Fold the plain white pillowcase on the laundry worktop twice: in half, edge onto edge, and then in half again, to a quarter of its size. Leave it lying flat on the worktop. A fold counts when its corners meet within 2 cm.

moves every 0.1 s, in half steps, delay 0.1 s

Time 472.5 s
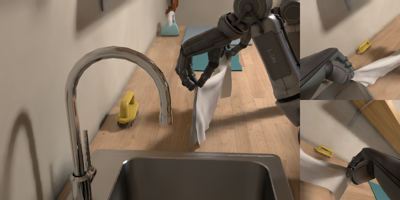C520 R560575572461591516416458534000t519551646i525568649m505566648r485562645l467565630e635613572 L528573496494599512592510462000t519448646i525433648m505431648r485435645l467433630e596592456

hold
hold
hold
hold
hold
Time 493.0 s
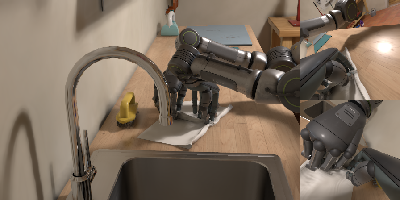C520 R516619556499600499446499416002t519550645i525569648m505569648r486566645l467569630e608588578 L541619541500600501446501416003t518451645i525431648m505431648r485433645l467432630e588570470

Li500507498
Rt500504499i499495499r499501500 Lt501494498i500506498l500499500
Rt499498501i500499500m500501500r499504500l500504500 Lt500501500i500502499m500499500r500497500l500496500
Rt499490503i500504501m500504501r500507500l500508500 Lt500508502i500497501m500496501r500493500l500492500
Rt499488503i500506501m500505501r500508500l500508500 Lt499511502i500495501m500495501r500492500l500492500
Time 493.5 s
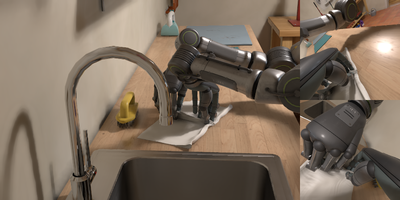C520 R516619556499600499446499416003t519549645i525569648m505570648r485569645l467571630e608588578 L541619541500600501446501416005t518452646i525430648m505430648r485432645l467429630e588570470

Rt499488502i500506501m500506501 Lt500511502i500495501
Rt499491501i500506501 Lt500509502i500494501m500496501
Ri500506501m500505501 L502506496t500508502
Rt499494501m500504502 Li501495501m500497501
Rt500492501i501508501m500506502r500502500l501503500 L502504496i501496501
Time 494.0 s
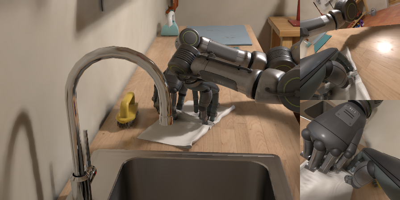C520 R516619556499600500446499416020t518537648i525574649m505575648r485576645l467578630e608588578 L541619541500600501446501416018t518462647i525427649m505426649r485425645l467423630e588570470

R502506499
Rt500491500i501509501m500508501r500504500l500504500 Lt501509501i500494501m500496501r500498500l500498500
Rm500507501 Lm500496501
Rt499493500i500507501m500508501r500504500l500504500 L504506495t501508501i500495501m500496501
R504504499t499495500i500507500m500507501r500503500 L504506495
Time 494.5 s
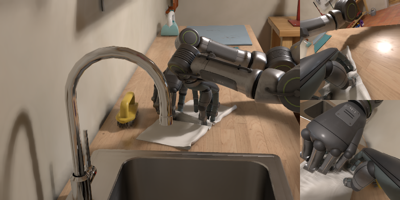C520 R516619556499600499446499416036t518527648i525582649m505581649r485580645l467582630e608588578 L540619541500600501446501416029t518468648i525422649m505422649r485423645l467421630e588570470

Rt500494500i500509500m500509501r500505500l500505500 Lt500506500i500495500m500496500r500497500l501497500
L504504495m500496500
R502506499t500494500i500507500m500509501r500505500l500505500 Lt500504500
Lt501500500i500499500m500499500r500501500l500501500
Rt500494500i500506500m500509501r500504499l500505500 L502504496t501500500i500499500m500499500r500501500l500501500
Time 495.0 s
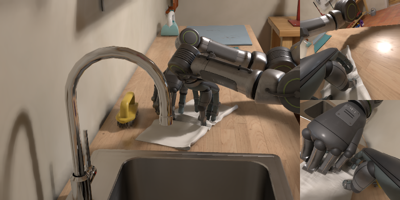C520 R516619556499600499446499416051t518521648i525591649m505589649r485587645l467589630e608589578 L541619541500600501446501416036t518472648i525418649m505419649r485420645l468418630e589570470

Ri499504500 Lt501499500r500499500l500499500
R503504498t500492501i499505500m500510501r500504500l500504500 Lt500499500i500501500r500497500l500497500
Lt500499500i500501500r500497500l500497500
Lt500499500
Rt500504500i501498500m499500500r500498500l500498500 Lt500498500l500499500
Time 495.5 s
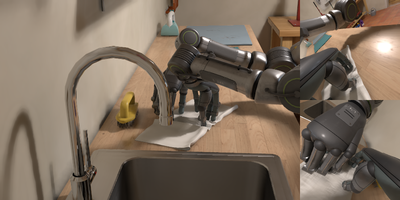C520 R516619556499600500446499416061t518518648i524597649m505596649r485592645l467595630e608589578 L540619541500600501446501416036t518471648i525418649m505418649r485418645l467416630e589570470

Rt501511499i501494500m500496500
Rt501518497i500491499m500494499 Lm500501500
R502504499i500491499m500494499l500499500
Rt500507499i500494500m500495500r500497500l500497500 Lt501499500
Rt500499501r500496500l500496500
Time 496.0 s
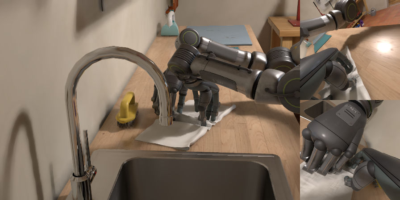C520 R516619556499600499446499416037t519535646i525589648m505590648r485590645l467592630e608589578 L540619541500600501446501416034t518470648i525418649m505419649r485418645l467416630e589570470

Rt500497501i500499500m500498501r500495500l500495500 Lm500499500
R503504501t500497501i500499500m500498501r500496500l500496500 Li499501500
Rt500497501
Rt500497501
Rr500499500l500498500
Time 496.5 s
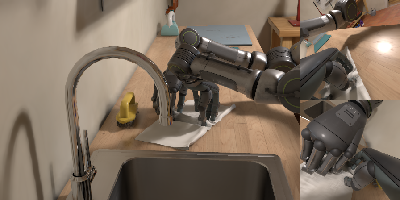C520 R516619556499600499446499416037t518532647i525587649m505587649r485584645l467586630e608589578 L540619541500600501446501416034t518470648i524419649m505418649r485418645l467416630e589570470

R503504501503500498500t500497500i500501500m500501500r501500500l500500499 Lt501499501
Rt500493501i500503501m500503501r500505500l500505500 Li501500501
Rt500489501i500505501m500506501r500510500l500510500
R502502499503500498500t500489501i500506501m500506501r500510500l500510500 Lt501499500
Rt500491500i500506500m500506500 Li500499500
